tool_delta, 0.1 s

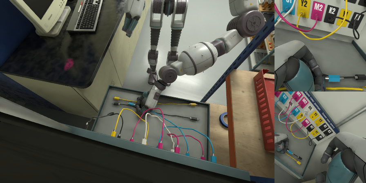R -60 402 514, -32 95 1, -24 -7 -97, 16, tips 24 33 133, 25 84 136, 9 55 93. L -54 739 291, -70 71 -1, -1 1 100, 0, tips 26 -47 133, 28 -65 135, 9 -55 90. Base. Camera 1539, -7 88 46, 100 7 0

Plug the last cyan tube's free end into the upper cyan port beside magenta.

R500501500500500500501t500500500i500501499m500500500 L494501505500501499500t503474483i506524482m500500496 B500500500
